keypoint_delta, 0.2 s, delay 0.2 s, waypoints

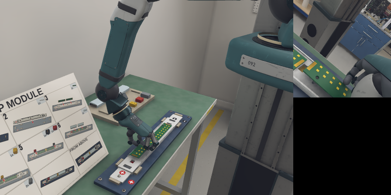R 35 574 790, 10 99 6, 89 -6 -45, 18, tips 17 26 106, 17 72 107, 6 45 63. Base. Camera 606, 4 43 90, 100 -9 0

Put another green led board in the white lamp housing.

R504501499507498495480501509t500511496i502488495m500500500 B501500500
